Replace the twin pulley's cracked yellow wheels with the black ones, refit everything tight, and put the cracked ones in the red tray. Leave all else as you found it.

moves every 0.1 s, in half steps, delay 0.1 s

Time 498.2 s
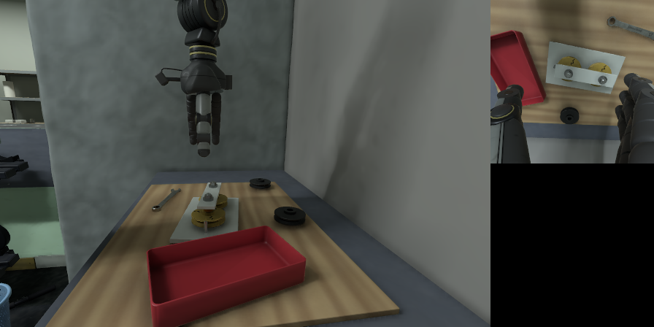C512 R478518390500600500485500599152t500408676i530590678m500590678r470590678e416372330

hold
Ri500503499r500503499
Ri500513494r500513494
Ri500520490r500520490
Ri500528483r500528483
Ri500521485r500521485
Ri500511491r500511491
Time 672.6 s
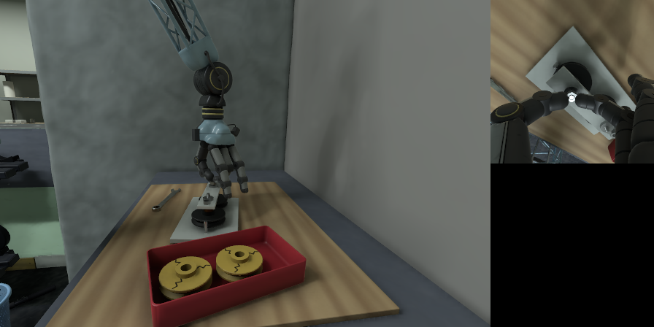C512 R481550414500600500567500426008t500483658i530595676m500514661r470595676e420389375

R500502500500502500500
Rt500498500m500502500
R499500498500500500500t500498500m500502500
Rt500496500i500510495m500505500r500510495
Ri500517491r500519490
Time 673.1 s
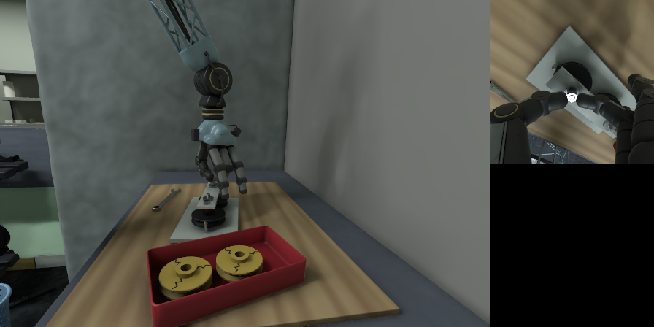C512 R480550414500600500566500425012t500481658i530595676m500516661r470595676e419390375

Ri500522486r500520488
R500500500500498500500i500518487r500515490
R500500500500484500500i500512491m500500499r500510491
R500500500500462500500i500507494r500510491
R500498500500428500500i500504497r500508493
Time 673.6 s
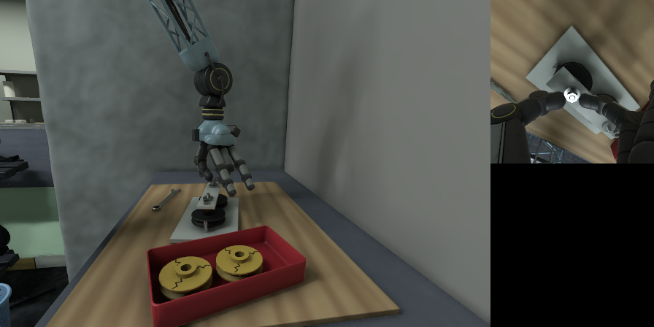C512 R481550414500600500574500433018t500478658i530623658m500520660r470618663e420390374

R499498503500400500500r500508493e533502452
R500500500500386500500i500504496r500505496
R500500500500386500500i500503497r500503497
R498500501501386502500i500503497
R498500501501386502500i500504496
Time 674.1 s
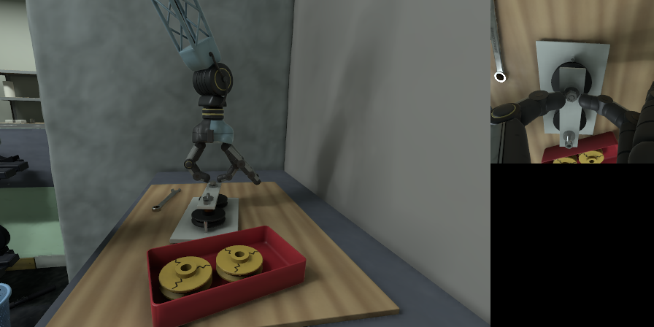C512 R480550415500600500598500520018t500478658i530622660m500520660r470624657e428391363

R499500498500386500500i500504496
R500500500502388499500
R498500501500390500500
R499500498500392500500i500503497
R499500498500392500500
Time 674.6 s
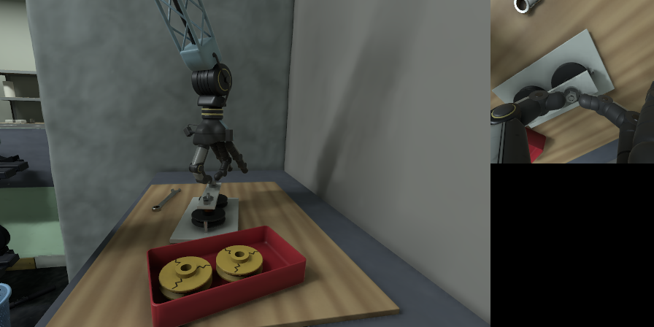C512 R480550414500600500537500593018t500478658i530622660m500520660r470625657e436394351

R497500499500392500500i500503497e537524447
R499500498500392500500
R500500500501394502500
R500500500500396500500
R499500498500398500500i500503497
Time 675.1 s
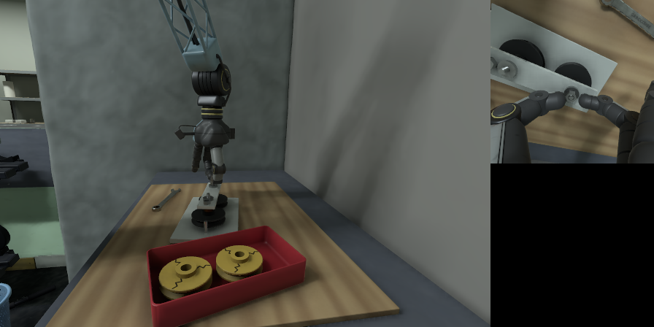C512 R480550414500600500447500585018t500478658i530621660m500520660r470625657e444400339

R499500498500400500500
R499500498500402500500
R500500500500402500500i500503497
R499502498500404500500
R501500497500414500500e524532462
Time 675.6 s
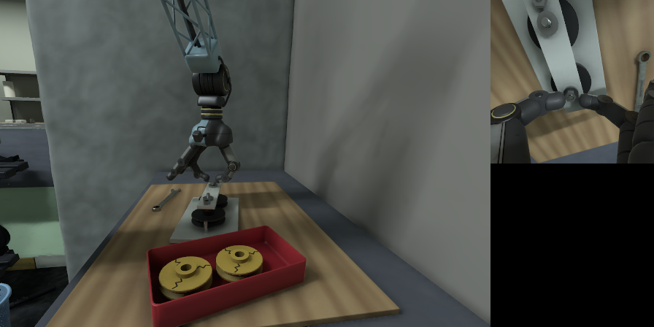C512 R480550414500600500403500523018t500478658i530620662m500520660r470625657e449405332

R501500497500430500500t500503500i500505495m500498500
R500500500500456500500t500505500m500495500
R498500501500480500500t500505500
R498500501500494500500t500504500m500495500
Rt500499499m500495500
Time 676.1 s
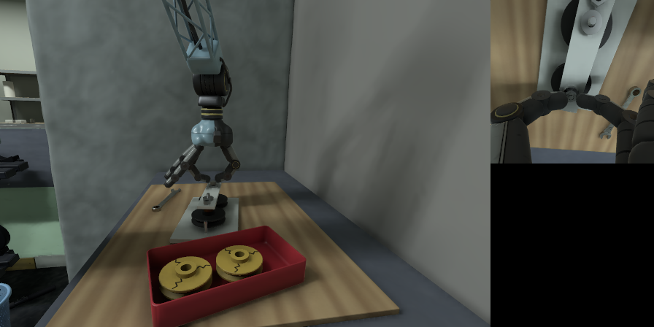C512 R480550414500600500402500479010t500481659i530619662m500515660r470625657e453411326

Rt500499499m500495500
Rt500500499m500499500
Rt500504498i500504497m500496497r500497503
R502500499500512500500t500508496i500500499m500491494r500493506
R500500500500530500500t500509495i500496503m500488492r500493506
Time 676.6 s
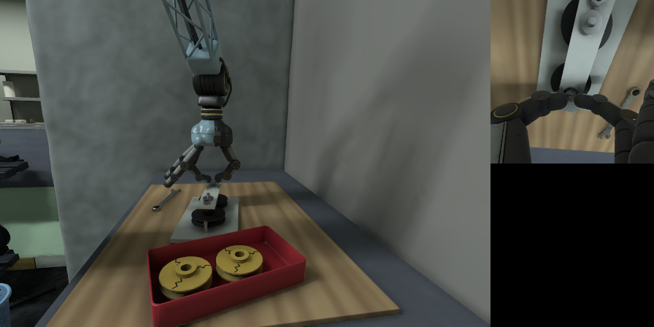C512 R480550414500600500402500482008t500481658i530620661m500513660r470622659e453411326

R500500500500556500500t500509496i500492506r500492506
R500500500500580500500i500492506m500486492r500492506
R500500500500594500500i500492505r500492506
R500500500500600500500i500492505r500492505e476472533
R500500500500600500500i500492505r500492505
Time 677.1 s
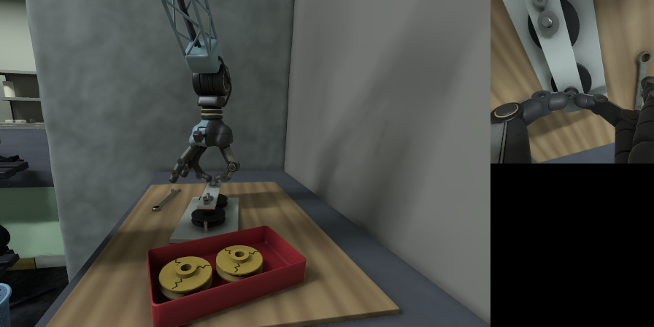C512 R480550414500600500408500539008t500482658i530610668m500513660r470611667e449405332

R500500500500602500500i500492505r500492505
R500500500500602500500i500492505r500492505
R500500500500604500500
R500500500501604502500
R500500500500604500500
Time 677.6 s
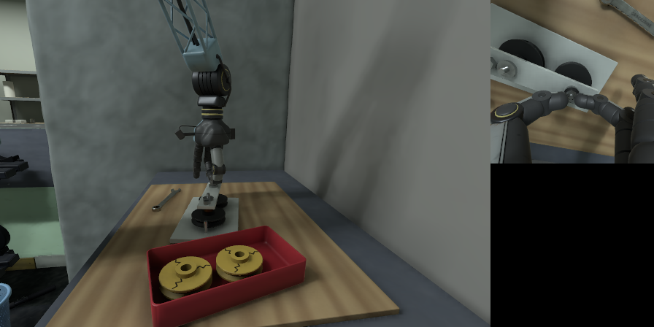C512 R480550414500600500473500596008t500482658i530599675m500513661r470600674e443399342

R500500500500606500500e474480539
R500500500500608500500
R499500498500610500500
R499500498500612500500
R499500498500612500500
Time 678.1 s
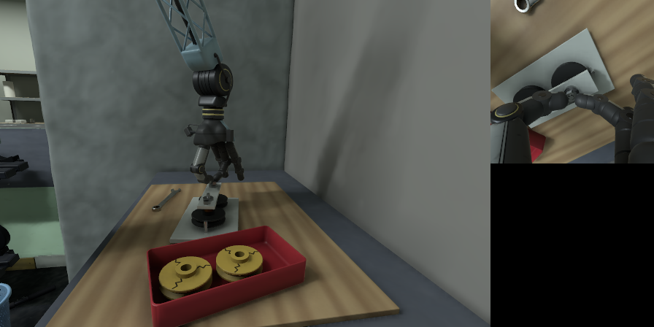C512 R481550414500600500570500572008t500482658i530598675m500514661r470600675e434393355

R499500498500612500500
R499500498500614500500
R499500498500614500500
R499500498498614501500
R499500498498616501500i500500499m500485491r500499500
